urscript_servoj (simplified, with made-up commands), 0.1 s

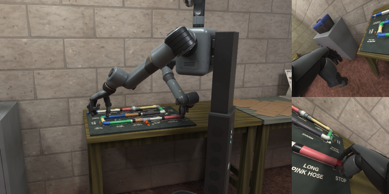R joints 61 10 -128 110 -132 110 19, 181 -159 30, 18 -16 -97, 49 -84 23, 1, tips 17 38 122, 26 71 126, 6 39 119, -14 43 56. L joints -59 83 18 128 31 -31 57, 386 454 185, 0 1 -100, -99 -14 0, 56, tips 16 -11 123, 27 -83 124, 6 -83 124, -13 -40 67. Torso joints 781. Base. Camera -356 1381 543, 46 -86 -23, -88 -47 0
right: servoj([1.0720, 0.1721, -2.2359, 1.9201, -2.3022, 1.9129, 0.3253])
right: rq_move(253)
right: set_thumb([0.017, 0.038, 0.122])
right: set_index([0.026, 0.071, 0.126])
right: set_middle([0.006, 0.039, 0.119])
right: set_ring([-0.014, 0.043, 0.056])
left: servoj([-1.0384, 1.4413, 0.3120, 2.2389, 0.5336, -0.5439, 1.0017])
left: rq_move(106)
left: set_thumb([0.016, -0.011, 0.123])
left: set_index([0.027, -0.083, 0.124])
left: set_middle([0.006, -0.083, 0.124])
left: set_ring([-0.013, -0.040, 0.067])
set_torso([0.781])
set_base([0.000, 0.000, 0.0000])

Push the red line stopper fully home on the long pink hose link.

right: servoj([1.0675, 0.1727, -2.2412, 1.9246, -2.3008, 1.9134, 0.3298])
right: set_thumb([0.020, 0.060, 0.112])
right: set_index([0.024, 0.049, 0.119])
right: set_middle([0.006, 0.035, 0.116])
right: set_ring([-0.013, 0.043, 0.056])
left: servoj([-1.0425, 1.4367, 0.3159, 2.2441, 0.5300, -0.5473, 1.0013])
left: rq_move(105)
left: set_middle([0.006, -0.084, 0.124])
set_base([0.000, 0.000, -0.0015])
